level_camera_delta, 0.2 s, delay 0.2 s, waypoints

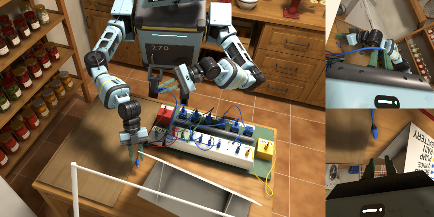R -99 938 590, 13 82 -55, 97 0 22, 29. L 1 707 759, -91 24 -33, -41 -66 63, 13. Base. Camera 1023, 1 73 68, 100 -1 0

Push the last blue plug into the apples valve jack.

R501510503500500500496 L500500500500502500487 B500500500
